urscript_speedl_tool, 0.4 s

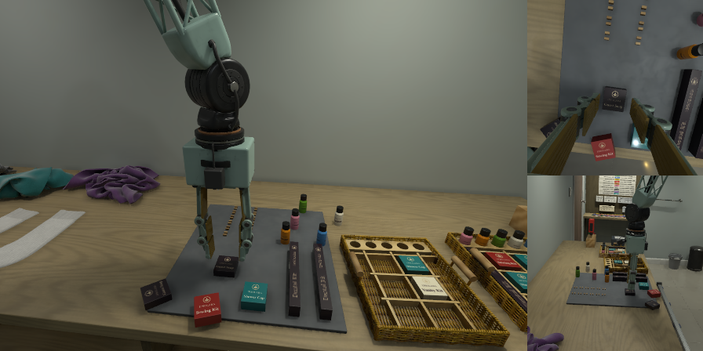R -75 370 473, 1 100 0, 100 -1 -10, 61. Base. Camera 442, 1 39 92, 100 -2 0

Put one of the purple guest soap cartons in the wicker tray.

speedl(in_tool([0.003, -0.001, 0.024, 0.01, 0.00, 0.02]), a=5)
rq_move(166)
set_base([0.000, 0.000, 0.000])
